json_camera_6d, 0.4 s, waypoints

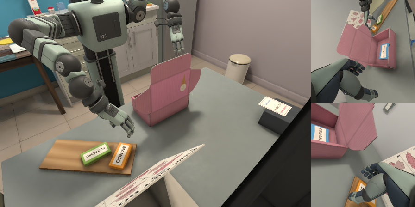R -121 87 637, 3 69 73, 94 24 -26, 59, tips 13 5 105, 17 76 106, 3 77 106, -11 78 102. L 100 -237 825, 21 75 63, -2 -64 77, 60, tips 12 -3 104, 18 -76 105, 4 -76 105, -11 -76 102. Base. Camera 1379, -3 -76 -65
{"right": {"position": [-0.121, 0.087, 0.637], "rotation": [0.349, -0.689, 0.635, 0.937, 0.236, -0.259], "gripper": 0.059, "thumb": [0.013, 0.005, 0.105], "index": [0.017, 0.076, 0.106], "middle": [0.003, 0.077, 0.106], "ring": [-0.011, 0.078, 0.102]}, "left": {"position": [0.100, -0.237, 0.825], "rotation": [-0.977, 0.178, 0.121, -0.022, -0.643, 0.766], "gripper": 0.060, "thumb": [0.012, -0.003, 0.104], "index": [0.018, -0.076, 0.105], "middle": [0.004, -0.076, 0.105], "ring": [-0.011, -0.076, 0.102]}, "base": [0.000, 0.000, 0.000]}

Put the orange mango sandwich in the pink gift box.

{"right": {"position": [-0.113, 0.126, 0.598], "rotation": [0.240, -0.643, 0.727, 0.970, 0.139, -0.197], "gripper": 0.062, "thumb": [0.013, 0.002, 0.105], "index": [0.017, 0.076, 0.106], "middle": [0.003, 0.076, 0.106], "ring": [-0.011, 0.077, 0.102]}, "left": {"position": [0.100, -0.237, 0.825], "rotation": [-0.977, 0.177, 0.121, -0.021, -0.642, 0.766], "gripper": 0.060, "thumb": [0.012, -0.003, 0.104], "index": [0.018, -0.075, 0.105], "middle": [0.004, -0.076, 0.105], "ring": [-0.011, -0.077, 0.102]}, "base": [0.000, 0.000, 0.000]}
